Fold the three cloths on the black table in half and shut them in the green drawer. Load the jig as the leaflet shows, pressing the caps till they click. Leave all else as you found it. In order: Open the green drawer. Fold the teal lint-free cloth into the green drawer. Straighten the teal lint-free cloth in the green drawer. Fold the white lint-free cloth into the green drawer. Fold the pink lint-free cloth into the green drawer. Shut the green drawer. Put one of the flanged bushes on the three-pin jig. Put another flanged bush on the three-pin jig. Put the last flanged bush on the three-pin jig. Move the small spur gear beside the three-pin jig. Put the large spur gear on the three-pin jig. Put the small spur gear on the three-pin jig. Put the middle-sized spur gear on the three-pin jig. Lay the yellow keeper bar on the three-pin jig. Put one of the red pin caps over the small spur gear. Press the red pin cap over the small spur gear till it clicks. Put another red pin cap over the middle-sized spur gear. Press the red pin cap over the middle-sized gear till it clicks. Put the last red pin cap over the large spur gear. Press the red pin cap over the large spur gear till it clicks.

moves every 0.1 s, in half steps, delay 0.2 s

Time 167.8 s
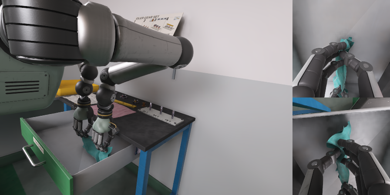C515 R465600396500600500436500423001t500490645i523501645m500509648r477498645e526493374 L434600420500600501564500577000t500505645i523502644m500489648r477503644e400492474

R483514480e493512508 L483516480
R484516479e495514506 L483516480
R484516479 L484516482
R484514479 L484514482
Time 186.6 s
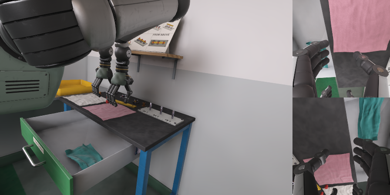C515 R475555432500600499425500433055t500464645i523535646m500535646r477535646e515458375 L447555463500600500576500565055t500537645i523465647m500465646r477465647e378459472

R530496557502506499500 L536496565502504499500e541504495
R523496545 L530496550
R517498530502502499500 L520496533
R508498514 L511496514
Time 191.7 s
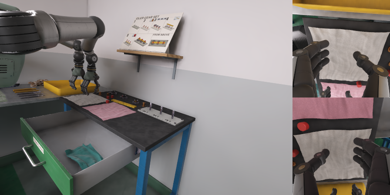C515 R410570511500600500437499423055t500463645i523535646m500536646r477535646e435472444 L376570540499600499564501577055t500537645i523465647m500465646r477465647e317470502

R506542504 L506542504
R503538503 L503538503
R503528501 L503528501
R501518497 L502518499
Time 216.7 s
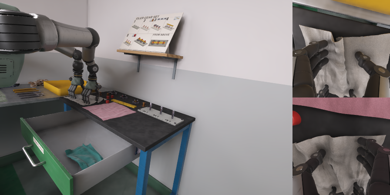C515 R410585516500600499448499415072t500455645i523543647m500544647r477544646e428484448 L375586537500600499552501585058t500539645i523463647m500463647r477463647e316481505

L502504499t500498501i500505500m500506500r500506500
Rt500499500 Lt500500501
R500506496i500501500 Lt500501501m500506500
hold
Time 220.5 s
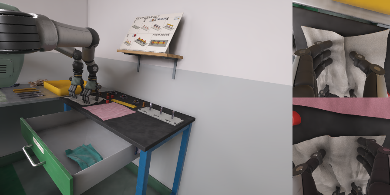C515 R410585516500600499448499415072t500455645i523543647m500544646r477544646e428484448 L374586536499600499552502585041t500528644i523472646m500469647r477473646e317481505

R500506496 Lt500510500i500492500m500495500r500492500
Lt500510500i500493500m500496500r500492500
R502504495 Lt500509500i500495500m500496500r500493500
Lt500508500i500496500r500494500
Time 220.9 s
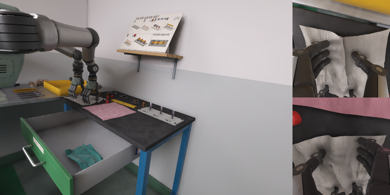C515 R410585516500600499448499415071t500455645i523544647m500544647r477544646e427484449 L375586537500600499552501585051t500534645i523466647m500466647r477467646e316481505

Ri500500499 Li500496500r500495500
hold
Lt500501500i500499500m500499500r500498500
L498504496t500492500i500504500m500503500r500504500
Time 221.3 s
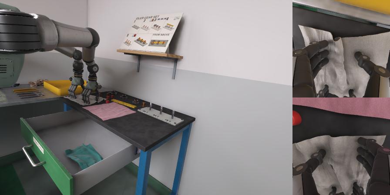C515 R410585516500600499448499415071t500455645i523544647m500544647r477544646e428484448 L375586537500600499552501585058t500540644i523463646m500465646r477463646e317481505

Lt500484498i500508499m500507499r500509499
Lt500476496i500512499m500511499r500513499
L499506498t500481496
Rt500498500 Lt500489498i500508499m500508499
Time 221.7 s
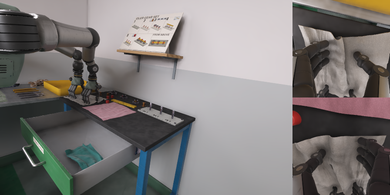C515 R410585516500600499448499415071t500455645i523544646m500544646r477543646e428483448 L375586537500600499552501585049t500534644i523467646m500468646r477467646e316481505

L502504499t500498501i500507500m500508500r500506500
R500506496 Lt500502502i500505500m500506500r500504500
Lt500504502
L503504501
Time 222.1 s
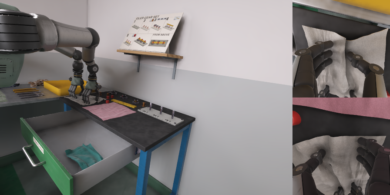C515 R410585516500600499448499415071t500454645i523544646m500543646r477543646e428484448 L374586536499600498552502585031t500521643i523475646m500473646r477473646e317482505

Rt500499500i500500501 Lt500503501
Lt500503501i500500501m500504500
Rr500501501 Lr500501501
Rm500501501 Lt500504501
R503504497m500501500r500501500 L503504501m500504500r500500501
L502504499
hold
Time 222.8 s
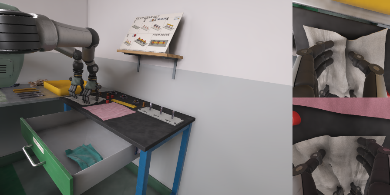C515 R410585516500600499448499415072t500454645i523543647m500544647r477543647e428484449 L374586536499600498552502585033t500525644i523475646m500474646r477475646e317481505

L502502499
Rt500499500i500501500
L502504499
Li500501500
hold
hold
R500506496
Rt500500501
hold
R502504495
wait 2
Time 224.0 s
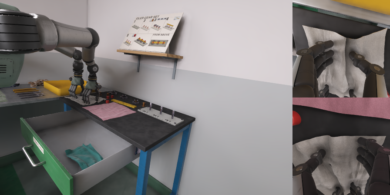C515 R410585516500600499448499415072t500455645i523544647m500544646r477544646e428484449 L374586537499600498552502585033t500527644i523474647m500476646r477474647e317481505

hold
L501502497
Rt500500499
L501504497
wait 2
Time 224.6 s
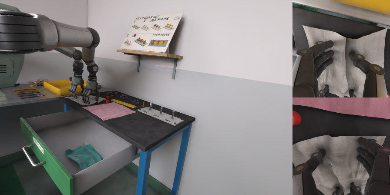C515 R410585516500600499448499415072t500455645i523544647m500544646r477544646e428483448 L374586537499600498552502585033t500527644i523475647m500476646r477474647e317481505

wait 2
R500506496
Rr500499500
Rt500500501
R502504495 Lt500501500i500499500m500499500r500499500
Lt500504501i500496500m500495501r500497500
Lt500508501i500493500m500491500r500493500
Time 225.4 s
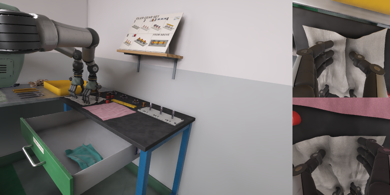C515 R410585516500600498448498415072t500454644i523544647m500544646r477544646e427484449 L374586537499600498552502585033t500527644i523475647m500476646r477474647e317481505

Lt500509500i500492500m500491500r500492500
Lt500510500i500492500m500491500r500492500
Lt500509500i500493500m500492500r500493500
Lt500508500i500494500r500494500
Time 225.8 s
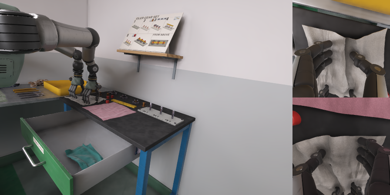C515 R410585516500600499448499415072t500455645i523544647m500544646r477544646e428484448 L375586537499600499552501585038t500528644i523472646m500472646r477472646e316481505

Lt500506501i500495501m500494501r500495501
hold
L498504496t500501501i500498501m500498501r500498501
Lt500493500i500503500m500503500r500503500
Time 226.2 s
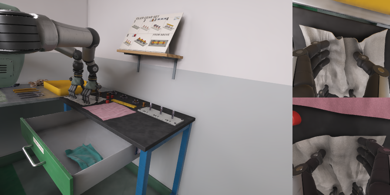C515 R410585516500600499448499415072t500455645i523544647m500544646r477544646e428483448 L375586537500600499552501585055t500538644i523465646m500465646r477465646e317481505

Lt500485498i500508499m500508499r500507499
Lt500480495i500510498m500510498r500510498
Lt500483496
Lt500491498i500507499m500506499r500507499
Lt500499501i500505500m500504500r500505500
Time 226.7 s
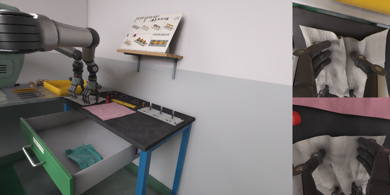C515 R410585516500600499448499415072t500455645i523544647m500544646r477544646e428484448 L374586536499600499552501585037t500526643i523470646m500471645r477470645e316481505

Lt500503502i500504501m500502501r500504501
L503504501t500504502i500503501
hold
Lt500503501
R501506497 L502504499t500503501i500503500
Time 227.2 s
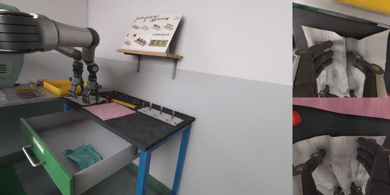C515 R410585516500600499448499415072t500455645i523544647m500544646r477543646e428484448 L374586536499600498552502585029t500522643i523473646m500475646r477472646e317482505

Lt500504501r500503500
Li500502500
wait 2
R502504495 Lt500503501m500499501
hold
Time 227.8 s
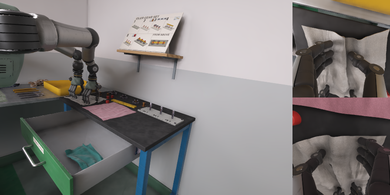C515 R410585516500600499448499415072t500455645i523544647m500544646r477543646e427484449 L374586536499600498552502585031t500524643i523473647m500475646r477473646e317482505

L502502499
hold
L502504499t500503501
hold
hold
R500506496
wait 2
Rt500500499
hold
R502504495
hold
Rr500501500 L502502499
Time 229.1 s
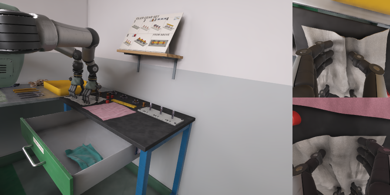C515 R410585516500600499448499415072t500455645i523544647m500544646r477543646e428484449 L374586536499600499552502585032t500525644i523474647m500475646r477473646e316481505

R501504497
Rt500500501i500501500
R500506496 L502504499
hold
R502504495
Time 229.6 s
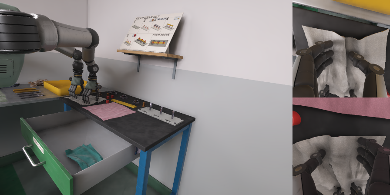C515 R410585516500600498448498415072t500455644i523544647m500544646r477544646e427484449 L374586536499600499552502585032t500525644i523474647m500475647r477473646e316481505

hold
hold
hold
hold
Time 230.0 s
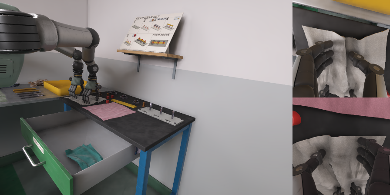C515 R410585516500600499448499415072t500455645i523544646m500544646r477544646e428484448 L374586536499600499552502585032t500525644i523474647m500475647r477473646e316481505

hold
Lt500503501i500501500r500501500
Rt500500501 Lt500506501i500498500m500496500r500498500
Lt500508501i500495500m500494500r500495500
R500506496 L502502499t500509501i500494500m500493500r500495500
Lt500510501i500494500m500493500r500495500
Lt500510501i500495500m500494500r500495500
R502504495 Lt500509501i500496500
L502504499t500509501m500497500
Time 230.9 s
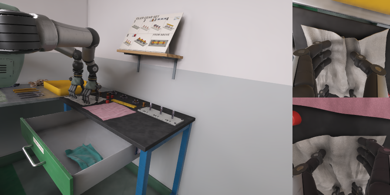C515 R410585516500600499448499415071t500455645i523544646m500544646r477544646e428484448 L375586537499600499552501585043t500530644i523469646m500469646r477469646e316481505

hold
Rt500499500 Lt500508502r500499501
L499504498
Lt500500501i500501500m500501500r500501500
Lt500494500i500503500m500504500r500502500
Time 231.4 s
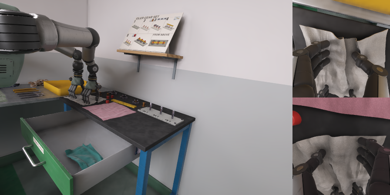C515 R410585516500600499448499415072t500455645i523544646m500544646r477544646e428484448 L375586537500600499552501585049t500533644i523467646m500466646r477467646e316481505

R501506497t500500499 Lt500490498i500506499m500506499r500504499
Ri500499500 Lt500492498
Lt500494499i500503500m500503500
Rt500499500r500499500 Lt500497500
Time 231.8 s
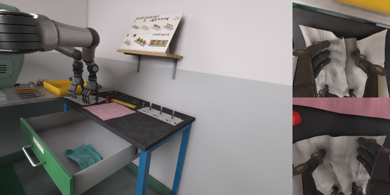C515 R410585516500600499448499415071t500455645i523544646m500544646r477544646e428484448 L375586537500600499552501585045t500531645i523469646m500469646r477468647e316481505

R502504495m500499500 Lt500500501
hold
Lt500501501r500501501
L498506496
Ri500499501
Rt500499501 L498504496
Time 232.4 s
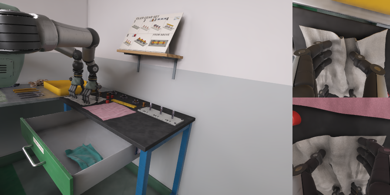C515 R410585516500600499448499415071t500455644i523544646m500544646r477544646e428484449 L375586537500600499553501585039t500527644i523471646m500471646r477471646e316481505

Rr500499501
R500506496
Ri500499500
R500504496 L499506498
Rr500500499
Rr500501499
hold
L498504496
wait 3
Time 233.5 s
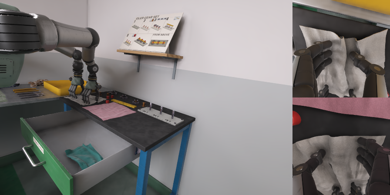C515 R410585516500600499448499415072t500454645i523543647m500543646r477544646e428484448 L375586537500600499553501585039t500528644i523471646m500472646r477471647e316481505

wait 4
L501506497
Rt500500499
Ri500500499
L498504496
R501504497
hold
R500504496
Rt500500501r500499501
Ri500500501
Rt500501501
hold
L499506498
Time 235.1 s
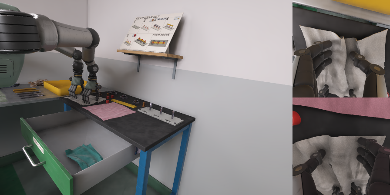C515 R410585516500600499448499415071t500455645i523544647m500543646r477544647e428484448 L375586537500600499553501585038t500528644i523471646m500472646r477471647e316481505

hold
Lt500503500i500499500m500499500
L498504496t500504500m500498500r500499500
Lt500505501i500498501
Rr500499500 Lt500505501r500498500
L501504497t500505501r500497500
Lt500506501i500498500
Lt500507501
Li500497500
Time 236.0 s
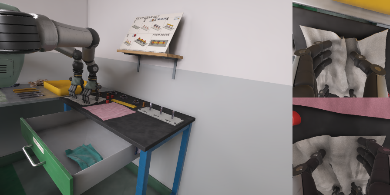C515 R410585516500600499448499415071t500455645i523544647m500543646r477544647e428484448 L375586537500600499552501585041t500528644i523471647m500470646r477471646e316481505

Lt500508502r500498501
Lt500508502
Lt500508502
Lt500509502
Rr500498499 Li500500501
Li500501500
Lt500509501
Rr500501500 L500504500
Lt500509501
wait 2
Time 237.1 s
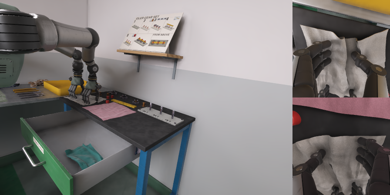C515 R410585516500600499448499415071t500455645i523544647m500543646r477543646e428484449 L374586536500600499552501585045t500532645i523470646m500470646r477469647e316481505

hold
hold
hold
Lt500507502
hold
Ri500501499
Lr500499500
Lt500506501r500500499
L502504499r500501500
Ri500500501 Lr500501500
hold
Rr500501501
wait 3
Ri500499500r500501500 Lt500506500
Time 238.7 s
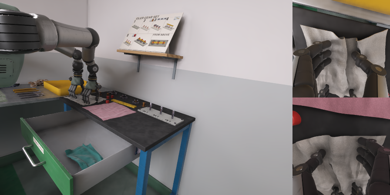C515 R410585516500600499448499415071t500455645i523544647m500543646r477543647e428484449 L375586536500600499552501585045t500533645i523470646m500470646r477470647e316481505

Lt500505500
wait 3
Lt500505501
R502504495
hold
L500504500t500504501
hold
hold
R500506496r500502499
Lt500504501
hold
Rr500500501
Lt500501500
R502504495 Lt500492499i500504500m500504500r500505499
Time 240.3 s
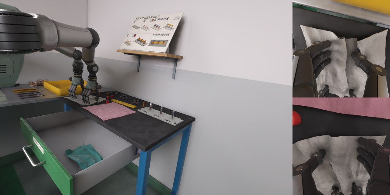C515 R410585516500600499448499415071t500455645i523544647m500543646r477545646e428484448 L375586537500600499553501585045t500532645i523470646m500470646r477469647e316481505

Rr500499500 Lt500484496i500509498m500508499r500509498
Lt500478493i500512497m500511498r500513497
L500504496t500482495i500510498m500509498
L500502496t500492499i500505500r500506500
Rr500498499 L501502497t500501502m500504500
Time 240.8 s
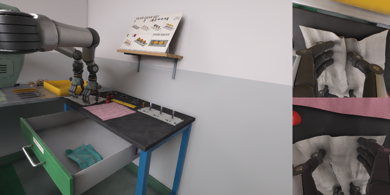C515 R410585516500600499448499415071t500455645i523544647m500543646r477545647e428484448 L374586537500600499552501585024t500518641i523478645m500476645r477478645e316482505

Lt500505503m500502501
Rr500499500 L502504499t500505503i500500501r500500501
Lt500504502
R501506497i500499500 Lt500504502i500500501m500500501r500500501
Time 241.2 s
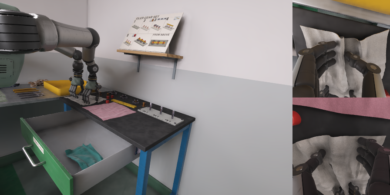C515 R410585516500600499448499415071t500455645i523544647m500543646r477543646e428484448 L374586537499600499552501585018t500516642i523481645m500480645r477481645e316482505

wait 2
L501504497
Ri500498500 Lt500504502
R502504495r500501500
Li500499501
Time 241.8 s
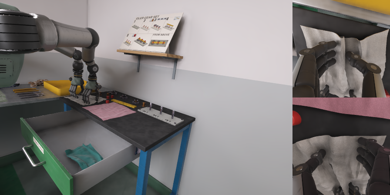C515 R410585516500600499448499415071t500455645i523544646m500543646r477543646e428484449 L374586537499600499552501585020t500518643i523481646m500480646r477481646e317482505

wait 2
Li500500501
hold
L502502499
R500506496 L502504499
Lt500503501
L501504497m500501500
R502504495
hold
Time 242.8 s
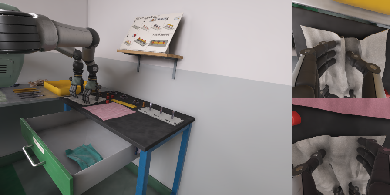C515 R410585516500600499448499415071t500455645i523544646m500543646r477544646e428484448 L374586537499600499552501585020t500518644i523481646m500480646r477481646e317482505

hold
hold
Ri500498501
hold
hold
R501506497
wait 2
R502504495
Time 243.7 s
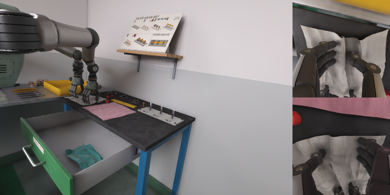C515 R410585516500600499448499415071t500455645i523544647m500543646r477544646e427484449 L374586537499600499552501585020t500518644i523481646m500481646r477481646e317481505

hold
hold
hold
Ri500498499
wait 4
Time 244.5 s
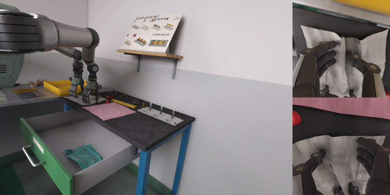C515 R410585516500600499448499415071t500455645i523543647m500543646r477544646e428484448 L374586537499600499552501585020t500518644i523481646m500481646r477481646e317481505

hold
R501506497i500501500
hold
R500504496r500499500
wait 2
Lt500503501i500499500m500499500
Ri500501501 Lt500506501i500496500m500497500r500497500
R502506495t500499500 Lt500509501i500493500m500494500r500493500
Lt500510501i500492500m500493500r500492500
R500504496 Lt500511502i500492501m500493501r500492501
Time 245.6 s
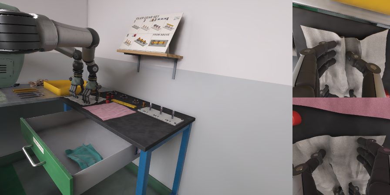C515 R410585516500600499448499415071t500455645i523543646m500543646r477544646e428484448 L374586537499600499552501585021t500518644i523481646m500480646r477481646e317482505

Lt500511502i500494501m500494501r500494501
Ri500502500 Lt500512502i500495501m500495501r500495501
Lt500511502
Lt500511502i500496501
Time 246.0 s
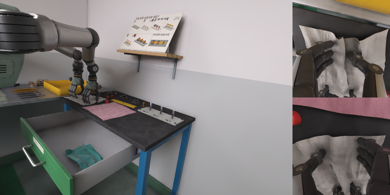C515 R410585516500600499448499415071t500455645i523543647m500543646r477544646e428484449 L375586537500600499552501585031t500523644i523475646m500474646r477474646e316482505

Ri500503500 Lt500510502
R502506495 Lr500498501
Lt500509502
L500504500
R500504496 Li500498500r500499500
Ri500504500 Lm500501500
L499504498i500499500m500502500r500500501
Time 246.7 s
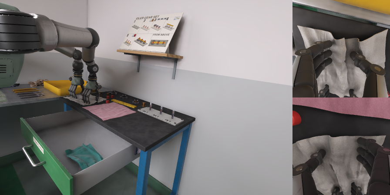C515 R410585516500600499448499415071t500455645i523543647m500543646r477544646e428484449 L375586537500600499552501585040t500529645i523471647m500471647r477472647e316481505

R500506496 Lt500504501m500501500r500501500
Lt500496499i500503499m500502499r500503499
Rt500499501i500503501 Lt500491498i500506499m500504499r500505499
R502504495 Lt500490498m500504499r500505499
Lt500492498
Lt500495499
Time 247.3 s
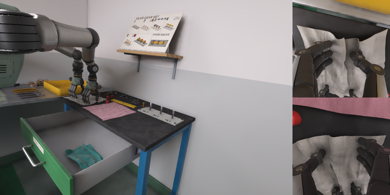C515 R410585516500600499448499415071t500455645i523544646m500543646r477544646e428484448 L375586537500600499552501585038t500528645i523472646m500473646r477473647e316481505

Lt500499500i500502500
Lt500501501i500501500
L502504499t500502501
Ri500502500 Lr500501500
hold
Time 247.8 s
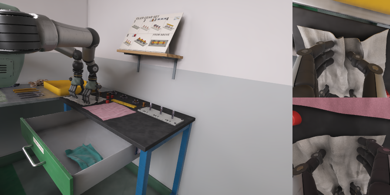C515 R410585516500600499448499415071t500455645i523544647m500543646r477544646e428484448 L374586537500600499552501585028t500521643i523476646m500476646r477476646e316482505

Rt500499499 L499504498t500503501i500500501
Lm500499501
Ri500502499
hold
Rt500499500
hold
Rm500501500
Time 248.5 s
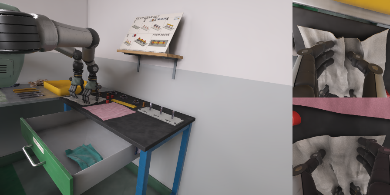C515 R410585516500600499448499415071t500454644i523544646m500543646r477543646e428484449 L374586537499600499552501585028t500522644i523477646m500476646r477476646e316482505

hold
hold
R500506496t500499501i500500501
hold
hold
R500504496
hold
hold
Ri500499500
hold
hold
hold
Rt500501500
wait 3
Lt500503501
Lt500504501i500499500r500499500
hold
Lt500505501
Lt500506502i500498501r500499501
Ri500498500
Lt500507502m500498501
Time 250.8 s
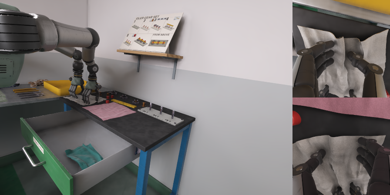C515 R410585516500600499448499415072t500455645i523544647m500544646r477543646e428484448 L374586537499600499552501585029t500523644i523476646m500476646r477476646e316482505

Lt500508502r500498501
R501506497 L499504498t500508502i500497501
Lt500508502i500497500
Lt500508502m500498500
R502504495 L502504499
Ri500497500 Lt500508502m500498500
Lt500509502i500501500m500499500r500498500
Lm500501500
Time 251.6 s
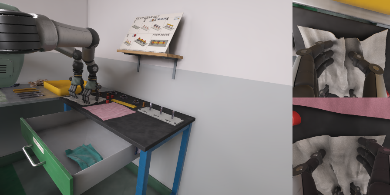C515 R410585516500600499448499415072t500455645i523544647m500544646r477543646e428484448 L374586537500600499552501585032t500525645i523474647m500475647r477475647e316481505

R501506497 Lm500501500
Lt500510502
L500504500
R500504496 Lr500501500
Ri500497500
hold
L502502499t500510502
R503506497
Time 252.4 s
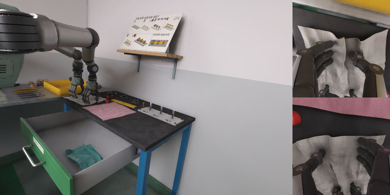C515 R410585516500600499448499415072t500455645i523544646m500544646r477543646e428484448 L374586536500600499552501585035t500527645i523475647m500475647r477475647e316481505

L502504499
R502504495
Lt500508501
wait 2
R501506497 Lt500507501
L500502500
hold
R502504495 L502504499t500506501
L502504499t500499500i500501500m500502500r500502500
Lt500493499i500504499m500504499r500504499
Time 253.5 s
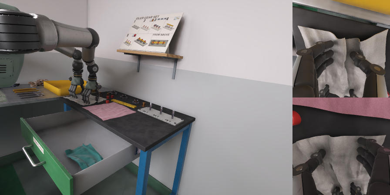C515 R410585516500600499448499415072t500454645i523543646m500544646r477543646e428484449 L374586536500600499552501585036t500529645i523475647m500475647r477475647e316481505

Lt500489498i500506499m500506499r500506499
hold
Lt500493498
Lt500497499
L498504496
